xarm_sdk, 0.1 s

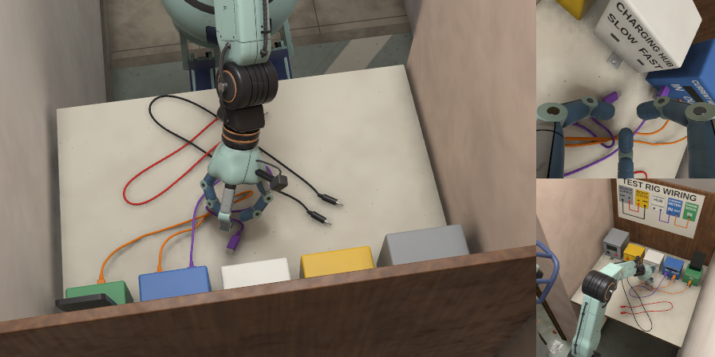R 575 -84 72, 53 -21 -82, 6 -96 29, 29, tips 0 -22 133, 20 11 133, -19 11 133. Base. Camera 1126 -98 1328, -44 6 -90, 16 99 -1
arm.set_servo_cartesian([574.7, -83.9, 72.4, 160.7, -29.9, 13.3])
arm.set_gripper_position(172)
arm.move_thumb(0.0, -22.4, 132.8)
arm.move_index(19.6, 11.2, 133.0)
arm.move_middle(-19.1, 11.3, 132.7)
base.move(0.0, 0.0, 0.0)

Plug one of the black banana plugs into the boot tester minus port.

arm.set_servo_cartesian([574.7, -83.9, 52.4, 160.7, -29.9, 13.3])
arm.set_gripper_position(170)
arm.move_thumb(0.0, -22.6, 132.7)
arm.move_index(19.7, 11.5, 132.9)
arm.move_middle(-19.6, 11.7, 132.8)
base.move(0.1, 0.0, 0.0)
